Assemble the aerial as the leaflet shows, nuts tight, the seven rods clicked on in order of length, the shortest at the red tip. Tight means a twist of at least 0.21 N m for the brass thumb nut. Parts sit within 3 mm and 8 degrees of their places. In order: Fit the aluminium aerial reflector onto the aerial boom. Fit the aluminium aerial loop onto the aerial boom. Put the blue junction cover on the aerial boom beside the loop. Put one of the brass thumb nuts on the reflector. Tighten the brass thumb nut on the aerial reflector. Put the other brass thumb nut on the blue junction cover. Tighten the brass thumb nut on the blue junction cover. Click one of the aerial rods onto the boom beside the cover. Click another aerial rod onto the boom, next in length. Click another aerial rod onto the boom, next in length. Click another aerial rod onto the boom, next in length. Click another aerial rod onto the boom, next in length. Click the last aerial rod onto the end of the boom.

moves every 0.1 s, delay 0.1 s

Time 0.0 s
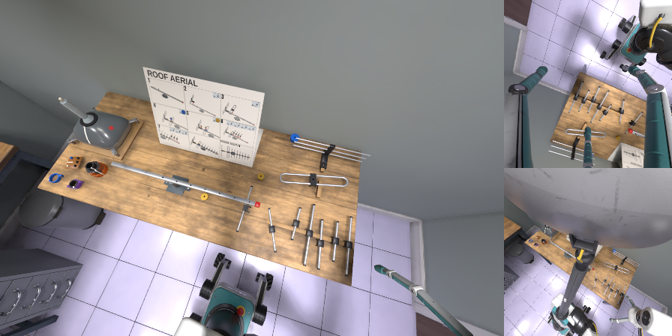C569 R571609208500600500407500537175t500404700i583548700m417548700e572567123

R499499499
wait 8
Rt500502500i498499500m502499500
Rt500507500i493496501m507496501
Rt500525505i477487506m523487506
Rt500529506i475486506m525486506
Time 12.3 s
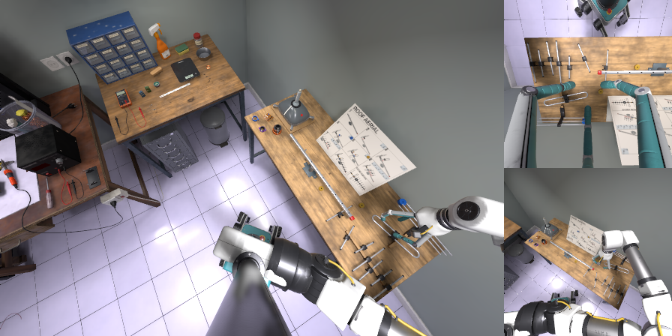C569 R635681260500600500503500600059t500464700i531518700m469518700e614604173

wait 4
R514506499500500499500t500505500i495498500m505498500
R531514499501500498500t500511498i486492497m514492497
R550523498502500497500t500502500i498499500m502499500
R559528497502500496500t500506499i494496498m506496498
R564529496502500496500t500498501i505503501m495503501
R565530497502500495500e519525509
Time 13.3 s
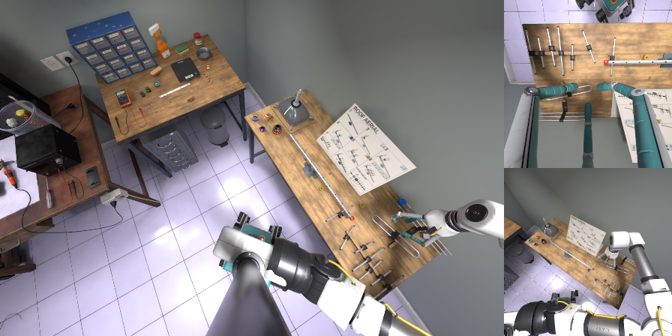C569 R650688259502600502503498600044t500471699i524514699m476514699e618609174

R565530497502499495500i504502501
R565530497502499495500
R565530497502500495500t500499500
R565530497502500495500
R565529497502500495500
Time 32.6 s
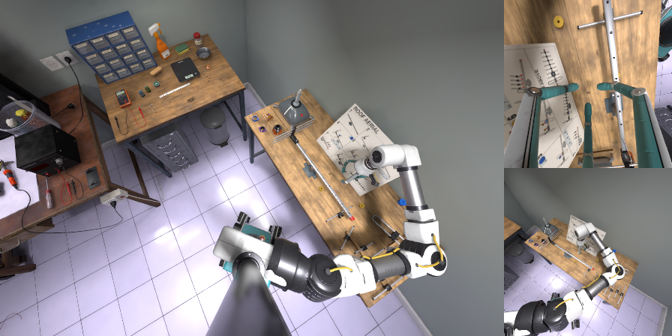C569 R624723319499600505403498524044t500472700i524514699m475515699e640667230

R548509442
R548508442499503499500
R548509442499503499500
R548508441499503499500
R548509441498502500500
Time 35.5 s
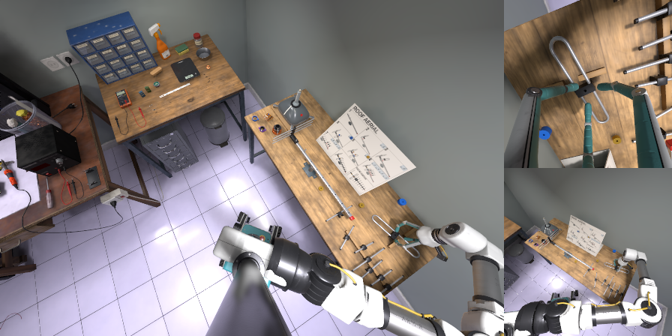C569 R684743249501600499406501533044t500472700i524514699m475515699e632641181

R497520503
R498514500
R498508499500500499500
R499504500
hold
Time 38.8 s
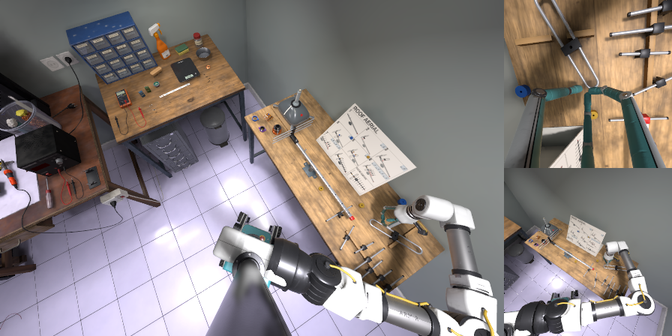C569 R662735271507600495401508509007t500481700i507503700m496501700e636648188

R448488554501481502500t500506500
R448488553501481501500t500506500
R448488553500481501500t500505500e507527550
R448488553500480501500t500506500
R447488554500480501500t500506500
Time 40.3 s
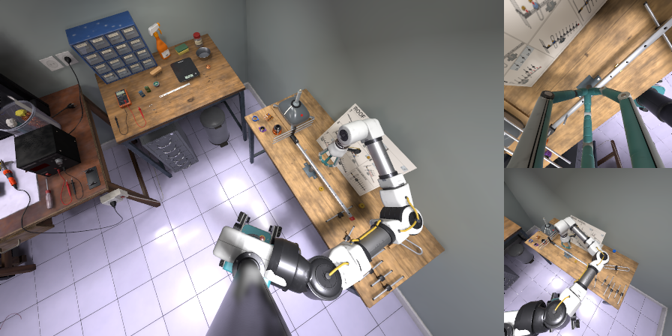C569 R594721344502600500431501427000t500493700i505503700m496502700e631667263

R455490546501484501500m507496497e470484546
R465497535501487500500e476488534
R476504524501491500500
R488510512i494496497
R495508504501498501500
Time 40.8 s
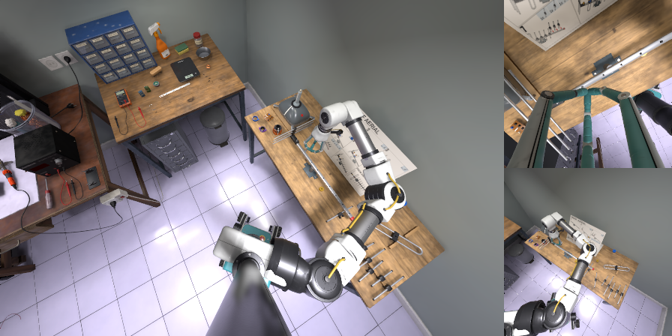C569 R579720360501600499448500415000t500493700i505503700m495502700e619662282

R498506500t500504498
R499503499
hold
Rm506497497
hold
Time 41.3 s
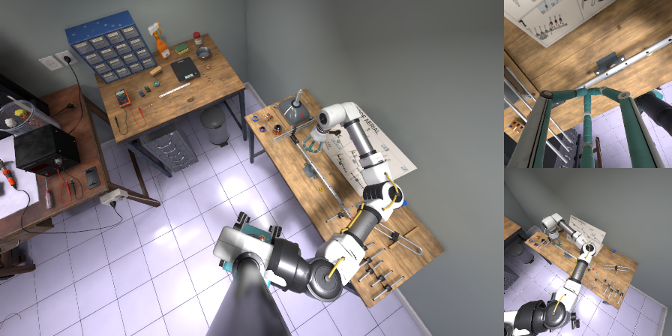C569 R578722361500600500448500414000t500493699i505502700m496501700e618663283

hold
hold
R498499499
R498499498
hold
hold
hold
Ri495496498
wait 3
Ri495496497
Rm505497498
hold
Rt500504499
hold
hold
R500487498i495497498
R504476495t500499499i500499499m501500499
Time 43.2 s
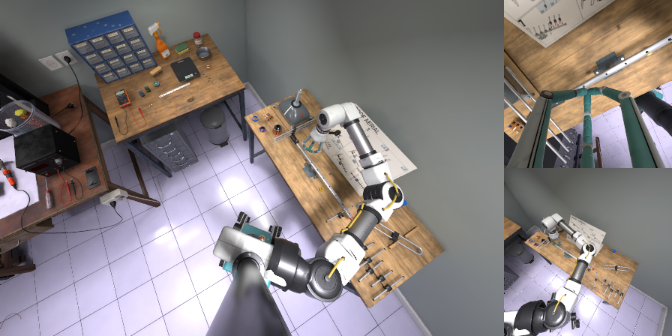C569 R578722361500600500448500414000t500493699i505502699m495501699e618664282

R512476486t500488500i511506500m489506500
R522487476t500480500i520511500m480512500
R535499463t500481501i519511501m480512501
R544504454500501500500t500490500i511507500m488507500
R550506449m496503500
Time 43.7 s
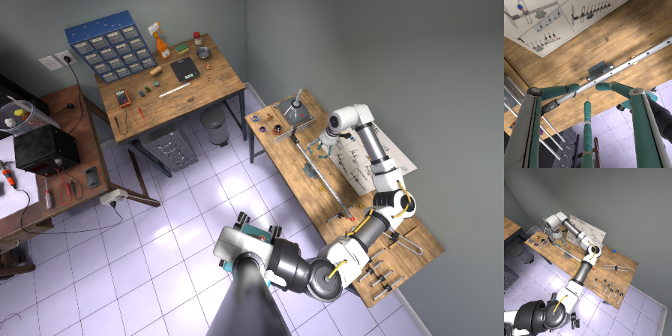C569 R588716351500600501448500414042t500472700i524513700m476513700e625661275

R551506447i500501500m500501500
R551507447499501500500
R550506448t500501500
R550507447499501500500
R551506447i499500500m501500500
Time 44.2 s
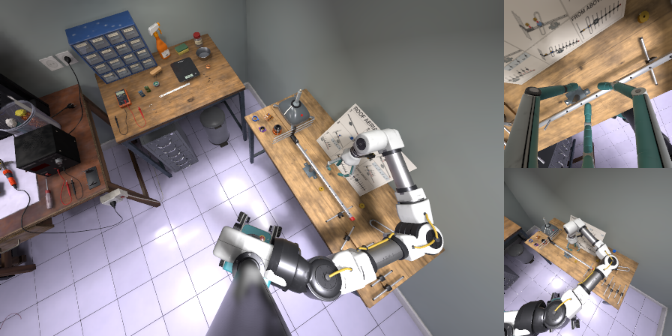C569 R610720329500600501447500415045t500471699i526514700m475514700e637662248

R551507447499501499500
R551506448
R550507447499501500500
R551506447500501500500
R551506447
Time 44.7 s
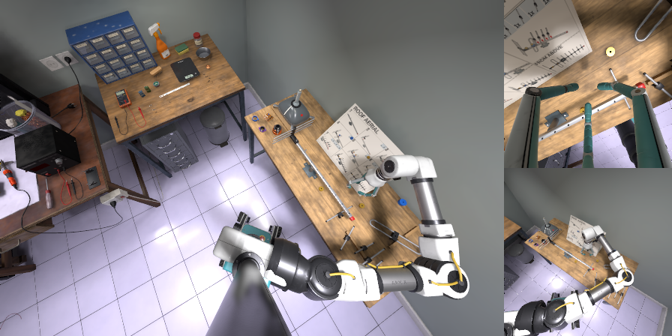C569 R633723305500600500446500416044t500472699i525514700m475514700e642660220

R551506447
R551506448500501500500
R551507447
R551506447
R551506447500501499500
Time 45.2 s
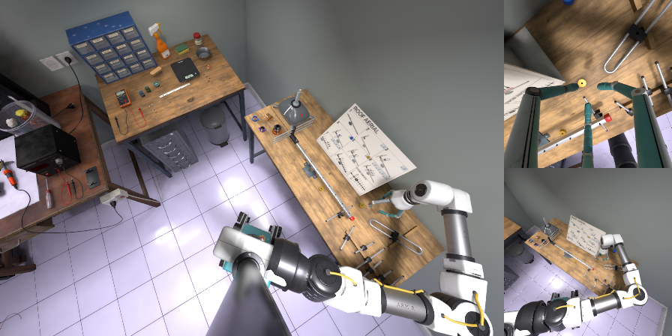C569 R656727282499600500445500417044t500472699i525514700m475514700e639653196

R551506447
R551507448500501499500
R547506451
R542507457500501499500e496499488
R530511468e498501495
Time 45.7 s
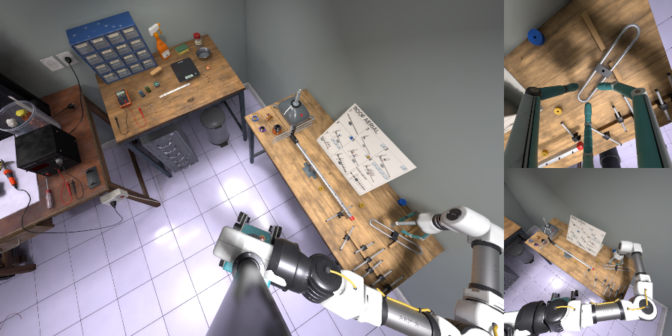C569 R679730260500600500444500417044t500472699i525514700m475514700e634647183

R519516479
R509516489
R502512496
R499506499
R498503499
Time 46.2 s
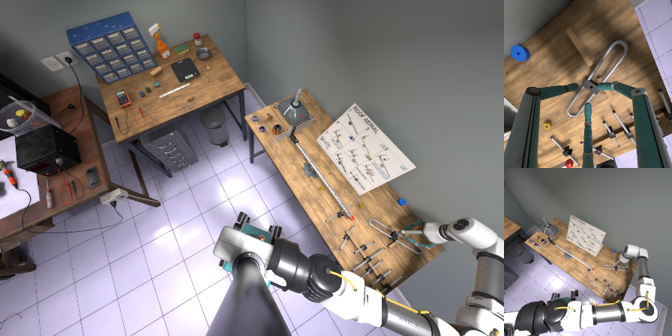C569 R686737253500600500443500417044t500472699i525514700m475514700e633647181

hold
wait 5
R498498501
hold
hold
hold
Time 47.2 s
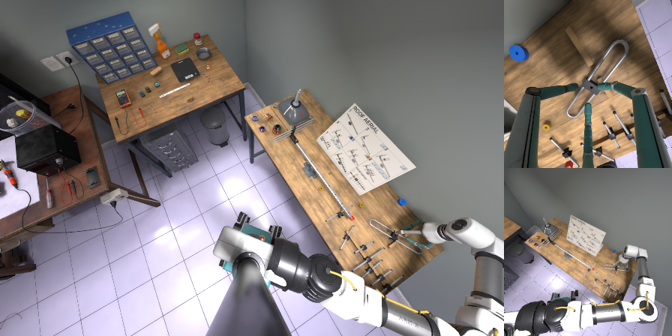C569 R686738253500600500443500418044t500472699i525514700m475514700e633647182

hold
R498508501496503496500
R497519502493506492500
R497528503494505492500
R498529501
R498523499499501498500
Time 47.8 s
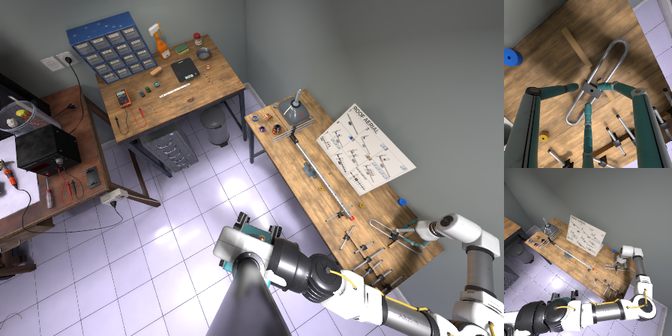C569 R686744253507600494440500420044t500472699i525514700m475514700e634649184

R499515499
R498508500
hold
hold
R499500500
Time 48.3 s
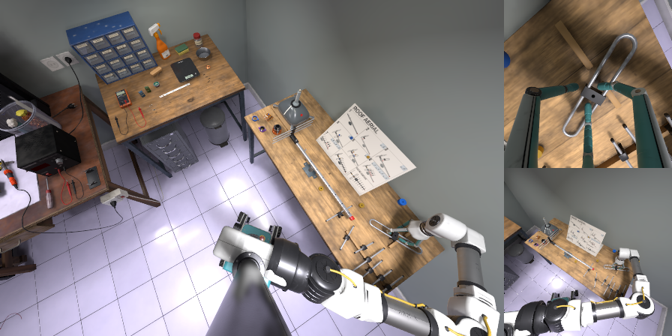C569 R687751253508599493439500421044t500472699i525514700m475514700e635650185

hold
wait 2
R499499499t500505500i496498500m505497500
hold
Rt500505500m505497500
Rt500504500i496497500m505497500
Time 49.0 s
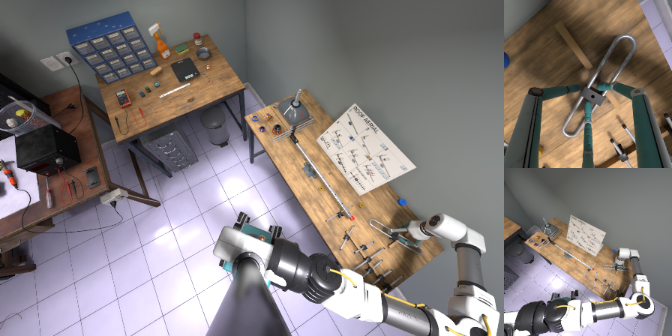C569 R687751253509599493439500421037t500476699i523514699m480512700e635650186

Rt500504500i496497500m505497500
Rt500504500i496498500m505497500
Rt500504500i496498500m505497500
Rt500505500i496498500m501500500
Rt500503499i496498499m505497498
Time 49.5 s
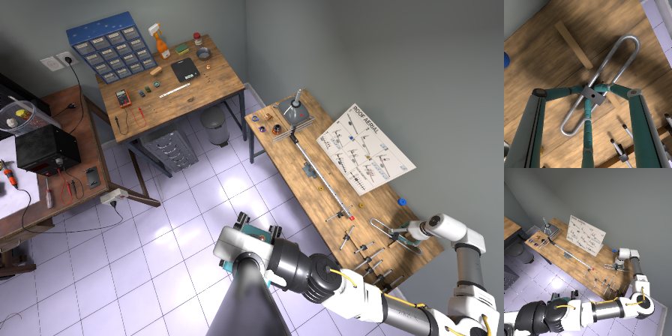C569 R687751253508599493439500421025t500481700i518510700m485508700e635650185

Rt500507497i489494496m513493495
Rt500511495i483491493m519489492
R498496499t500508497i486493495m515493494
R498480499m515496495
R497462501500499500500t500505499
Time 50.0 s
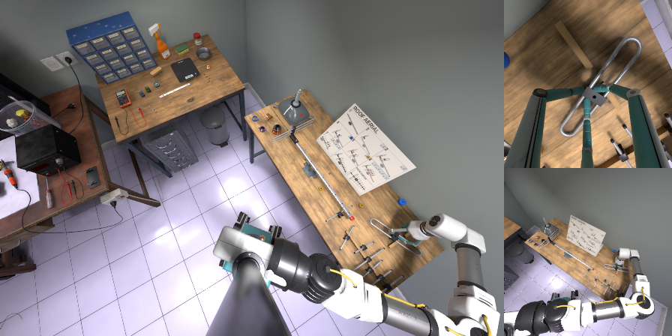C569 R687751253508599493439500421020t500486698i517509699m486505699e635650185

R491452508500497500500m515497495
R481453516500495501500
R468465530500491501500
R458477541501488501500
R450486550501486501500i485495495m515497495
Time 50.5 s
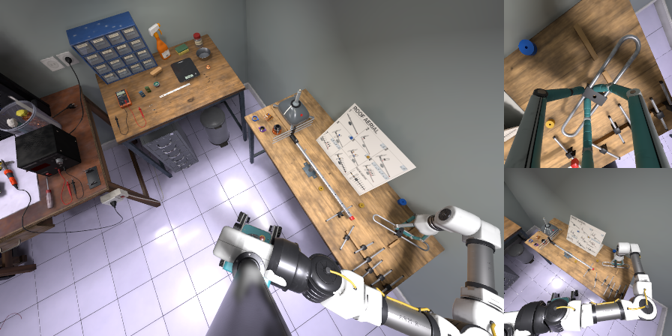C569 R679733260508600495445500416020t500485698i517508699m487506699e634648184

R446489553501485501500
R444490555500484502500
R444491554500484502500
R444491555500484502500
R444491554500484502500i484495495m516498495e509514546
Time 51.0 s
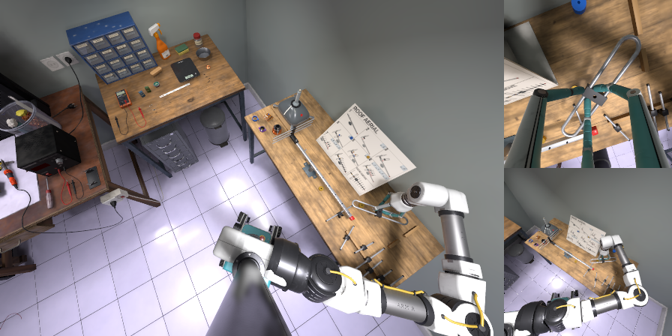C569 R656729284507600497466500406020t500486698i517509699m487506699e638653196

R444490554501484502500
R444490554501484502500
R444491554501484502500t500504499
R444491555500484502500i483495494m516497495
R445491555500484501500t500503499
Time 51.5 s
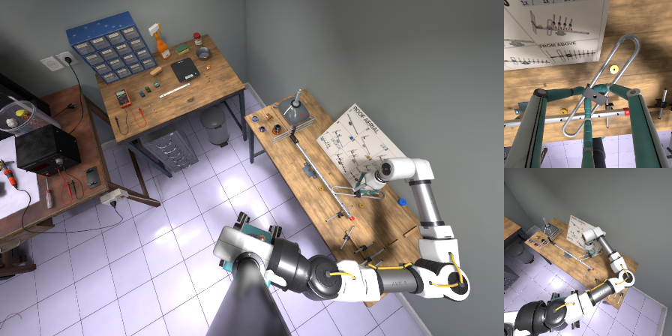C569 R632726309505600500491500400020t500486698i517509699m487507699e641660219

R444490554500484501500
R444490554501484501500e487505563
R444491554501484501500i482495494m517498494e483502563
R445491554500484501500
R445491554500484501500
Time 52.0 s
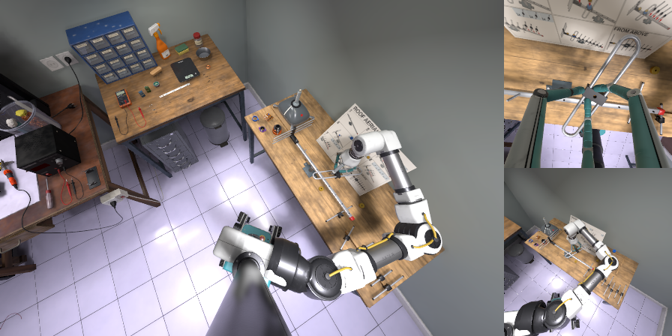C569 R608722333503600500516500401020t500486698i517509699m487507699e637664248

R444490554500484502500t500502500
R445490554501484502500
R447491552501484501500
R451492548501486501500
R460498538500489501500t500503499i481494493m518497494
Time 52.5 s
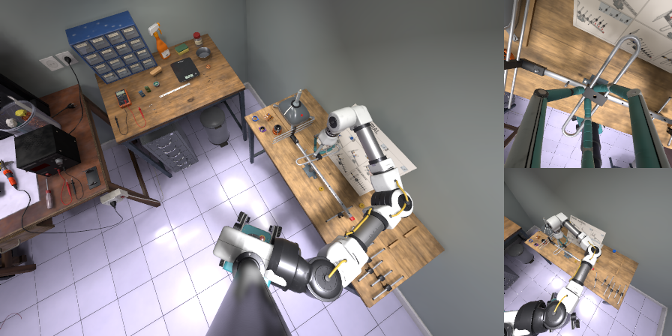C569 R584719357501600500540500408020t500485698i517509699m487507699e623663276

R471504526500492501500i481495494m517497495
R484509514501495500500
R493509505
R498507501t500502499m518497494
hold
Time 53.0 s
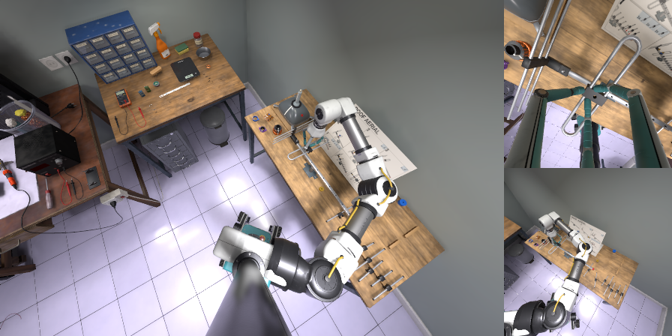C569 R575722366500600500549500413020t500486698i517510699m486507699e614663287

R499501499
Rt500502500
R499499499
hold
hold
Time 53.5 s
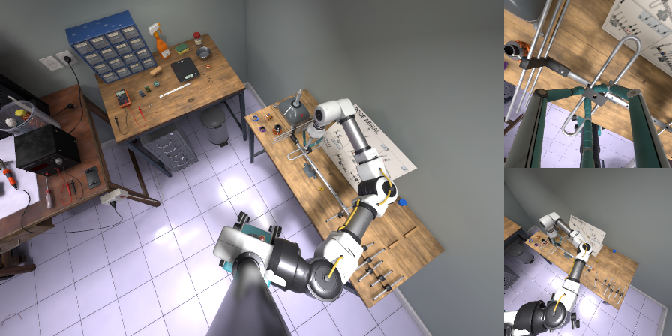C569 R575722366500600500548501413020t500485698i517510699m486507699e614664287

R497502500501498500500
R495506500501497500500
R495507500501497500500
R496506500
R498504499
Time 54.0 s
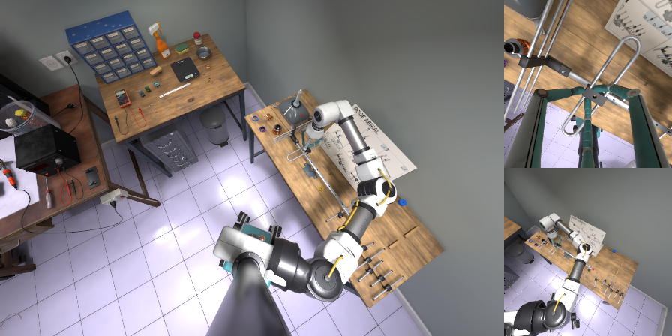C569 R574725367500600502551501414020t500486698i517510699m486507699e614665287

R499504499
R499504499
R499504499
R499504499t500503499i480495494m519497494
R499503499t500502499i481496494m518497494
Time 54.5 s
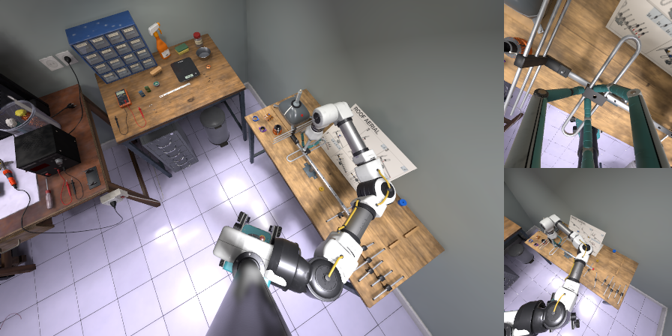C569 R574727367500600502551502414020t500485699i517509699m487507699e614666287

hold
hold
hold
R499506499
R499513499
R499517499
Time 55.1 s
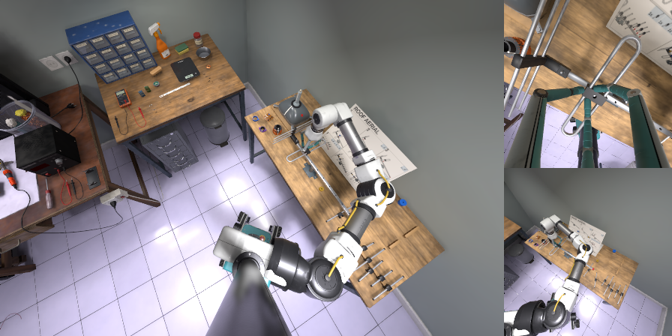C569 R574728367500600502551502414020t500485698i517509699m487507699e614666286

R499516499
R499514499i481495494
R499511499m519497494
R499507499m518497494
hold
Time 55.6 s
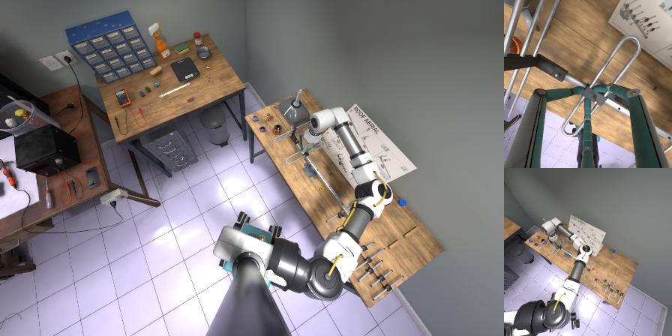C569 R574736367500600502551502414020t500485698i517509699m486507699e614670286

Rt500504499i480495493m520497493
Rt500505499i478494493m522496493
Rt500507498i477494492m523496492
Rt500505499i483496495m516496495
Rt500501500i494498499m506499499
Rt500499500i501500500m499500500
Rt500498500i501501500m499501500
Rt500498500i501501500m499501500
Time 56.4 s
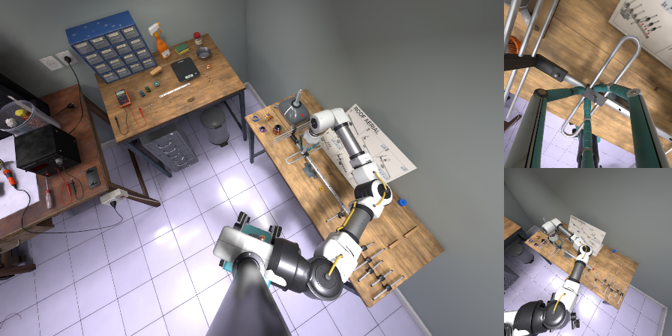C569 R574736367500600502551502414021t500485698i518509699m486507699e614670286

Rt500497500i501502500m499502500
Rt500493500i505504500m494505500
Rt500484501i510506500m489508500
Rt500480501i510506500m488507500
Rt500482501i505503500m492505500
